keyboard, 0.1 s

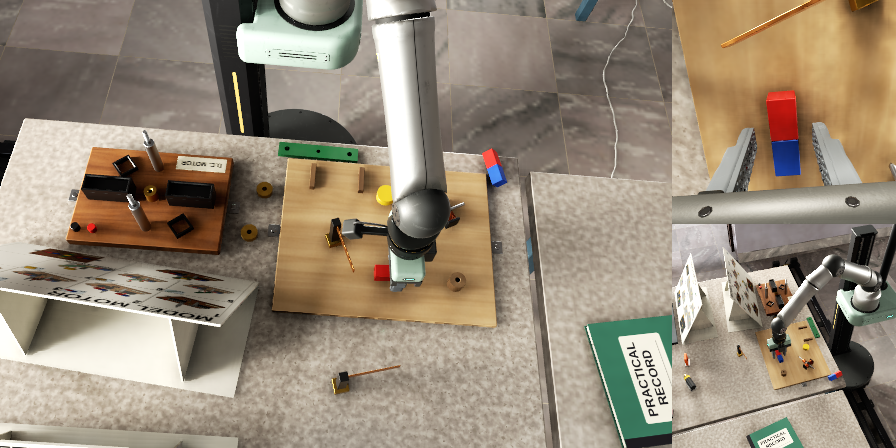R 159 898 352, 1 100 0, -1 0 100, 46. Base. Camera 923, 6 90 44, 100 -6 0

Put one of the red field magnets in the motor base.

> x40
